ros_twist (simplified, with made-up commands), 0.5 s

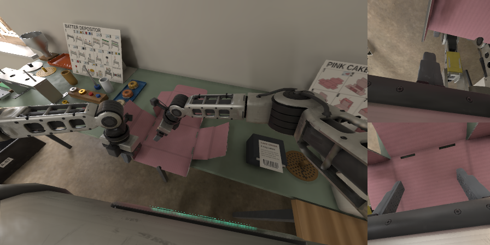R 410 165 48, 6 46 -88, 99 -14 0, 96. L 246 245 75, -24 4 -97, -15 -99 0, 0. Base. Head 9 54. Camera 112 11 536, 58 9 -81, 15 -99 0

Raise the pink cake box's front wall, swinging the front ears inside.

right_twist: {linear: {x: 0.009, y: 0.022, z: -0.076}, angular: {x: 0.00, y: 0.00, z: 0.00}}
right_gripper: {position: 0.096}
left_twist: {linear: {x: 0.017, y: 0.018, z: -0.034}, angular: {x: 0.00, y: 0.00, z: 0.00}}
left_gripper: {position: 0.000}
cmd_vel: {linear: {x: 0.000, y: 0.000}, angular: {z: 0.000}}
head: {pan: 0.00, tilt: 0.00}
